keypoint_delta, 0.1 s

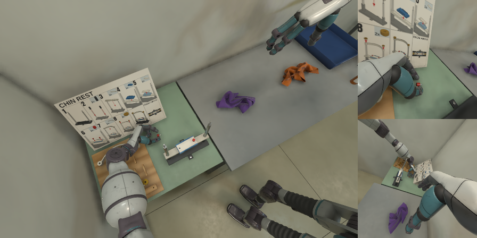R 376 402 447, 0 100 0, -98 0 -22, 119, tips 21 -14 152, 30 130 154, 6 130 155. L -136 828 275, 74 65 19, 31 -6 -95, 12, tips 21 -34 153, 24 -79 155, 8 -54 93. Base. Camera 837, -2 91 40, 100 2 0

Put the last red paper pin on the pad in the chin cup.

R500500499t500500500i500500500m500500500 L500505499499500504502499496t500498499i499500500m500500499 B500500500
